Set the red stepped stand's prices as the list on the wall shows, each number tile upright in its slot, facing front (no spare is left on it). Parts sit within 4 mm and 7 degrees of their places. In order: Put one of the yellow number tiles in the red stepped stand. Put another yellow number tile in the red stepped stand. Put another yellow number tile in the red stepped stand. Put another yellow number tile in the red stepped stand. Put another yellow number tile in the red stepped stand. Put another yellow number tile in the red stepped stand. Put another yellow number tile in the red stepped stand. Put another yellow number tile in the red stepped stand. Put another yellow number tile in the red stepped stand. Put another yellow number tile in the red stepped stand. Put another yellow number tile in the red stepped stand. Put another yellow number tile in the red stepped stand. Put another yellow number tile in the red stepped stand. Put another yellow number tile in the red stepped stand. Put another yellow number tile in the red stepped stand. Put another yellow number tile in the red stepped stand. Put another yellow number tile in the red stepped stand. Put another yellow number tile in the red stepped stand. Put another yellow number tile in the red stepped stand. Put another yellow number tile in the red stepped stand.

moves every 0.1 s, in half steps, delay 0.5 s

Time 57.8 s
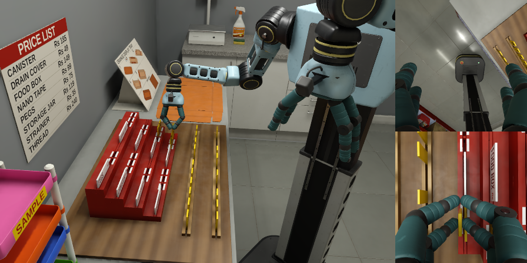C531 R478657522499592460400501505000t519491630i519507630m481507631r481490631e554614554 L552570368500600500427500568112t519566631i519434631m481434631r481566631e627527379

Rt500501499i500495497m500488494r500513494
Rt500495502i500505502m500497499r500503499
Rt500495502i500505502
hold
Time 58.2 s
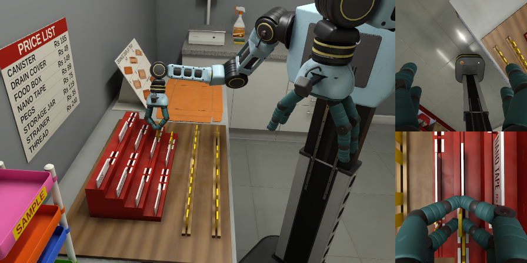C531 R465659522499592460400501505000t519495627i519504627m481506630r481491630e542612551 L552570368500600500427500568112t519566631i519434631m481434631r481566631e628527378

Rt500506498i500492496m500486493r500514494
Rt500519489i500474482m500470479r500531480
R503502501t500529480i500462467m500459463r500542464
R503504501t500524483i500467471m500460465r500541466
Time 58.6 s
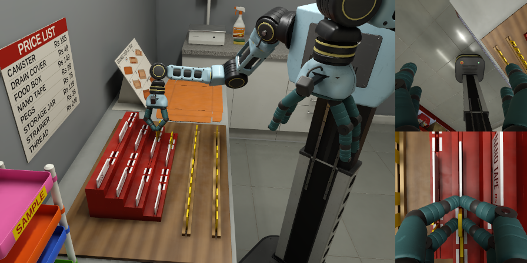C531 R464660522498592461400500506000t519492628i519505628m481507631r481490631e542612551 L552570368500600500427500568112t519566631i519434631m481434631r481566631e627527379

R502508499t500518489i500474480m500466474r500535475
R502512499t500512493i500482487m500473482r500528482
R503514501t500506497i500490494m500481489r500520489
R503514501t500499500i500499499m500489495r500511495
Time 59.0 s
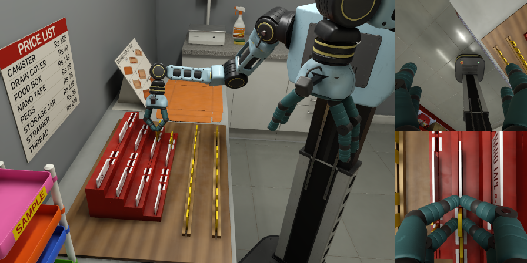C531 R464660522498592461400500506000t519493628i519504627m481506630r481491631e542612551 L552570368500600500427500568112t519566631i519434631m481434631r481566631e627527379

R503512501t500494503i500507503m500497499r500503499
R504512500
R504512500
Rt500512493i500484490m500478487r500523487
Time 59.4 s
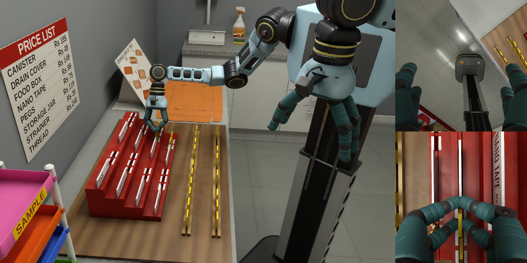C531 R464662522498592461400500505000t519494627i519504626m481506630r481491630e542612551 L552570368500600500427500568112t519566631i519434631m481434631r481566631e627527379

Rt500525485i500467475m500464472r500537473
R503500501t500528480i500462467m500459462r500542463
Rt500521486i500470476m500462468r500539469
Rt500516491i500477484m500468477r500533478
